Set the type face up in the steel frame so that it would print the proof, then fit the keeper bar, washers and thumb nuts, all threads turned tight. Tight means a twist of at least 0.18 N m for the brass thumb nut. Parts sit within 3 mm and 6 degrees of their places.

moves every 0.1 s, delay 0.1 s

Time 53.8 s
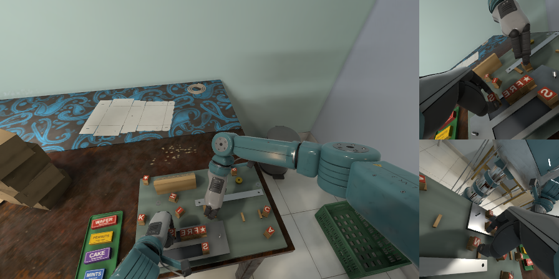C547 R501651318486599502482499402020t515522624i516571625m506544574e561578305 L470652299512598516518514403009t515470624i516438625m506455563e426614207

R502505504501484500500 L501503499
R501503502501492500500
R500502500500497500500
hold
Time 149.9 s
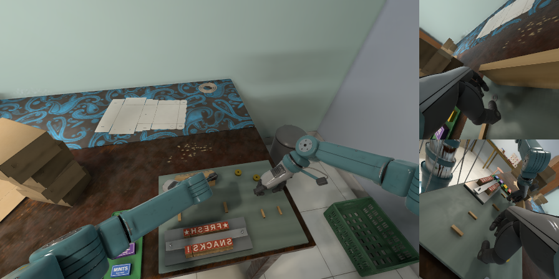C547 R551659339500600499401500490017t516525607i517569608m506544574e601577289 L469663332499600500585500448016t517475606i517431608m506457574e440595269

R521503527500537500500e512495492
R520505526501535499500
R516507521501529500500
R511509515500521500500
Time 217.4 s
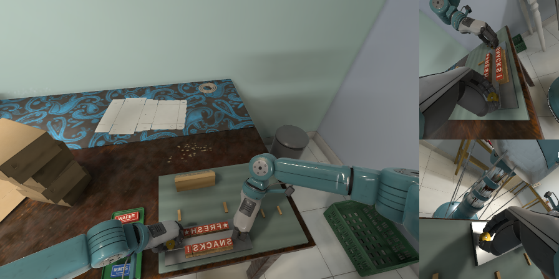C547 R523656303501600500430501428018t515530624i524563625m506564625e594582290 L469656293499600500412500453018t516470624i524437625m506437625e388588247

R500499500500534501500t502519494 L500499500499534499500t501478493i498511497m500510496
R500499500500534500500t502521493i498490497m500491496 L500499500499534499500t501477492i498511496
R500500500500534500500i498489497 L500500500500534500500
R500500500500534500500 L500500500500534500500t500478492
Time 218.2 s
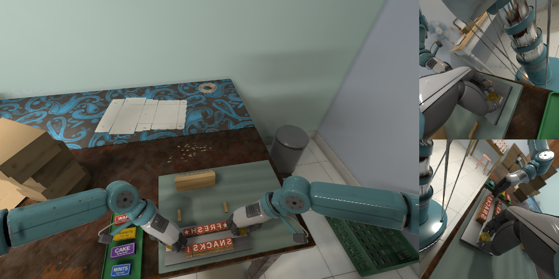C547 R523656303501600500401501513018t514530624i524563625m506564625e609583274 L469656293500600500410500543018t516470624i523436625m506437625e399580267

R500500500501534500500 L500500499500534500500
R500500501501534500500t504519494i499490497 L500500500500534501500
R500500501500534500500 L500499500500534501500
R501499501500532500500 L500499500500531500500
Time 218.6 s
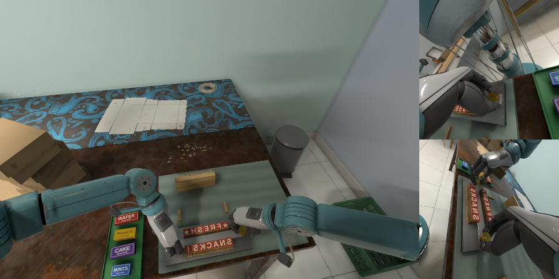C547 R523656303500600500418500558018t513530624i524563625m506564625e608591262 L469656294500600500441500581018t516470624i523436625m506437625e410579275

R501499501501523500500 L500499500500522500500
R501500501501515500500 L500499500500515500500
R501499501501512499500 L500499499501512501500
R501499501500512499500t505518495i498491497m499491497 L500499500501511501500
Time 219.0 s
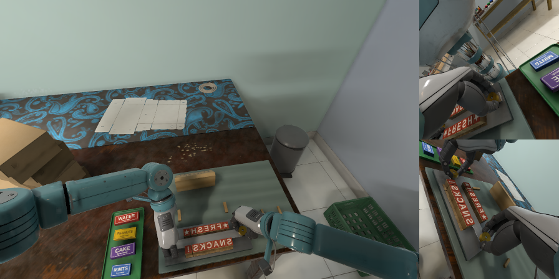C547 R523656303500600500442500581018t513530624i525563625m507564625e604597255 L469656294500600500470500595018t516470624i523436625m506437625e416579278

R500500501500511500500 L500499500500511500500e508495506
R500500500500496500500 L500500500500496500500t499477492i499512496m500511496
Rt506518494
hold
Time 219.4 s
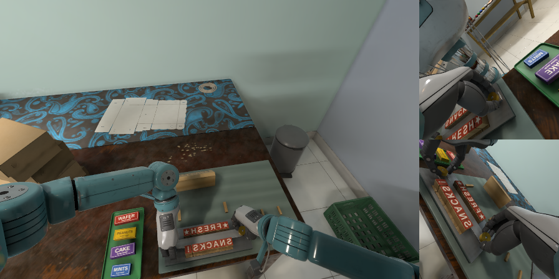C547 R523656303500600500444500583018t514530624i525563625m506564625e604598254 L469656294500600500472500596018t516470624i524436625m506437625e416578279

hold
hold
R500500500500499500500t503510497i498495498m500496498 L500499500500498500500t499487496i499506498m500506497
Rt500501500i500499500m500499500 L500499500500495500500t500499500i500501500m500501500
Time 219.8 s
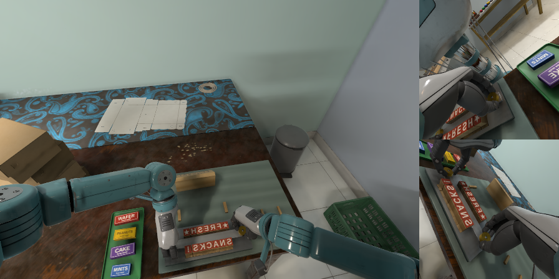C547 R523656303500600500442500582018t514530624i525563625m506564625e604597254 L469656294500600500470500595018t516470624i524437625m506437625e416578279

R500500500500497500500t500499500i500501500m500501500 L500499500500487500500t500501500i500499500m500499500
R500500500500495500500t500499500i500501500m500502500 L500499500500480500500t500501500i500498500m500499500
R500501500500494500500t500498500i500502500m500502500 L499500500500476499500t500501500i500498500m500498500
R500501500500495500500t500498500i500503500m500503500 L499501499500476499500t501502500i500497500m500498500
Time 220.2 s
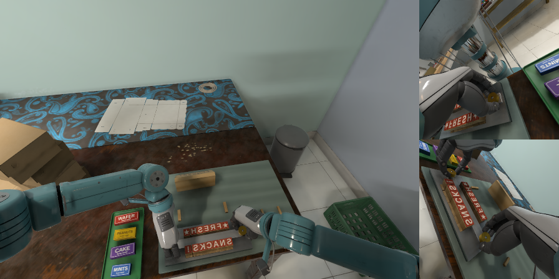C547 R523656303500600500437500577023t514527624i525565625m506566625e605596256 L469656293500600500443500582024t515473624i525434625m506434626e410579275

R500500500500497500500t501496500i500505500m500504500 L500501499500485500500t501503500i500497500m500497500
R500500500t501497500i499504500 L500501500
L501500501500499500500
Rt501500500 L500500500
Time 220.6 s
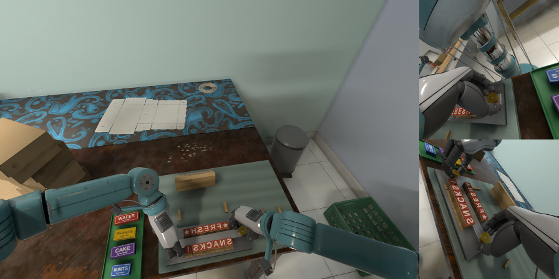C547 R523656303500600500435500576030t514524624i524569625m506569625e605595257 L469656293500600500436500576029t516475624i525431625m507431626e407580273

Lt499500500
Li499500500
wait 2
Rt500505500i500495500m501495500 Lt500495500i500505500m500506499
L500501500
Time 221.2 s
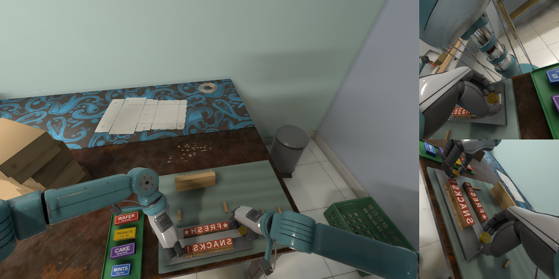C547 R523656303500600500435500576026t515526624i524567626m506567625e606595257 L469656293500600500435500576025t515473624i524434625m507434625e406580273

Rt500505500i500494500m500495500 Li500505500m500506500
Rt500502500i500498500m500498500 L500501500500501500500t500501500i500505500m500499500
Rt501512496i499494498m499494497 L500500500500502500500t501486496i499506498m499506497
Rt502524491i498489496m499489495 L500500500500504500500t503471489i498513495m499513493
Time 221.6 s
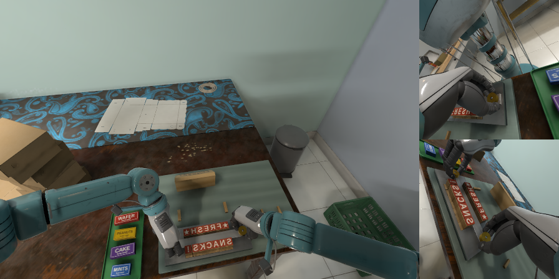C547 R523656303500600500435500576021t515529624i524564626m506565625e605595257 L469656293500600500436500577021t515472624i524437626m506435625e407580273

R500501500t503529488i498486495m499486494 L500500500500509500500t503468487i498514494m499515493
Rt503527490m500488495 L500500500500513500500t502473490i498512496m500513495
Rt503527489i498486495m500487494 L500500499500515500500t502470488i497515495m500514495
Rt502526490m500488495 L500500499500515500500t502466485i497516494m500516493
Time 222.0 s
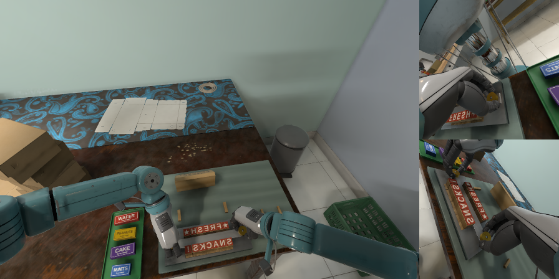C547 R523656303500600500435500576018t516531624i524563625m506563624e605595256 L469656293500600500450500587018t518470624i524438625m506437624e411580275

R499501500t502525491i498488496 L500500500500515500500t501463483i497518493m499517492
Rt502524491m500489496 L500500500500515500500t500465484i498517494m499516493
Rt502523492i498489497m500490497 L500500500500512500500t498467485i497516494m500515493
Rt501521493i498490497m500491497 L500500499500509500500t497469486i497515494
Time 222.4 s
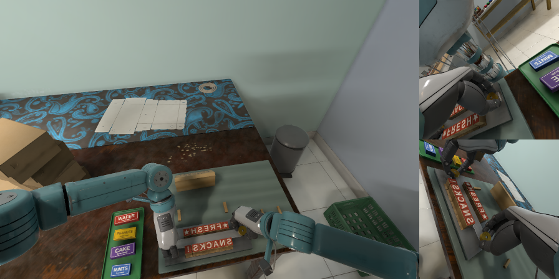C547 R523656303500600500436500576018t516530624i524563625m507563625e605596256 L469656293500600500468500595016t520469624i524438625m505438624e415579278

Rt501520493i498491497 Lt495471488i497514495m501513494
Rt501519494m499492497 Lt495472488i498513495
Rt501518495i498492498m499493497 Lt494473489i499512496m500512495
Rt501517495 Lt494474489m499511495
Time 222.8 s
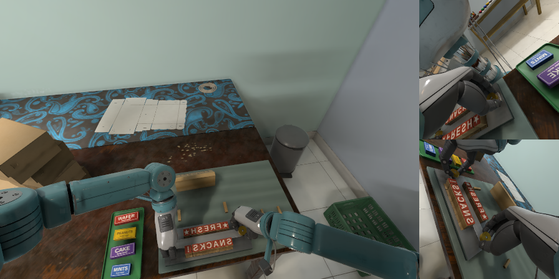C547 R523656303500600500436500576018t515530624i524563625m506563625e605596256 L469656293500600500472500596016t520469624i524438625m506438625e416579278

Rt501518494 Lt493475490i498511496
R500501500 L500500500500502500500i498510496
L501500500500503500500t493476490
L501500500500507500500t493475490
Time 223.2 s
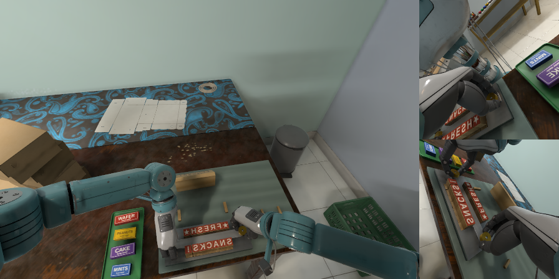C547 R523656303500600500435500576018t515530624i524563625m506563625e605596256 L469656293500600500473500596017t519469624i524438625m505437625e416579278

L501500499500511500500t493474489i498512496m501512495
Rt501519494i499491497m500492497 L501500500500513500500t494471488i498512496m501514494
L502500500500511500500i498512496
L501500500500507500500
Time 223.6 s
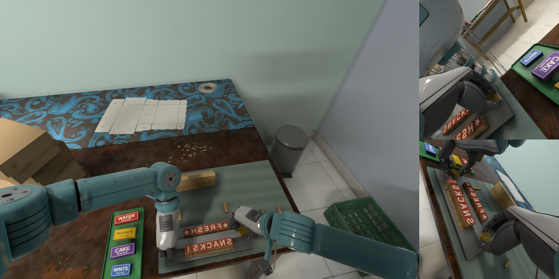C547 R523656303500600500435500576018t515530624i524563625m506563625e605596256 L469656293500600500488500599017t517470624i524439625m506437625e420579280

L501500499500504500500m499514494
hold
Lt494472488i498511496m499513494
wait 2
L502500499500503500500
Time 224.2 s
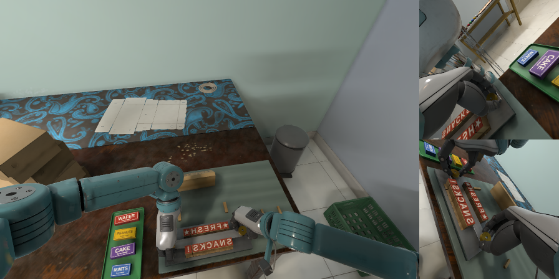C547 R523656303500600500435500576018t515530624i524563625m506563625e605596256 L468656293500600500491500600017t517470624i524439625m505437625e420579280

L502500499500505500500
L502500499500507500500t493472488
L502500499500509499500
hold
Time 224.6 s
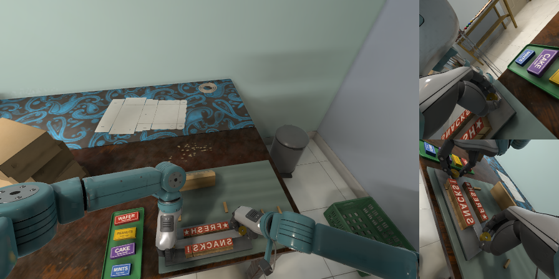C547 R523656303500600500435500576018t515530624i524563625m506563625e605596256 L468656293500600500501500600017t517470624i524439625m505437625e422579280

hold
hold
L502500499500503500500
L503500499500506500500t492472488
L503500499500508500500e508496504
